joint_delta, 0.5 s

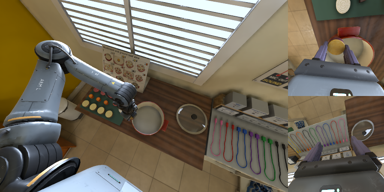R joints -10 135 5 103 -69 40 117, 413 -490 1195, 0 0 -100, 0 100 0, 94. L joints 94 42 -113 132 -73 -11 78, 319 184 920, -1 0 -100, 98 -18 -1, 52. Torso joints 766. Base. Head 29 64. Camera 214 30 1558, 39 21 -90, 48 -88 0

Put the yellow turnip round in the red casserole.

R502501500499499502499500 L512318498348539561534495 T499 B500500500
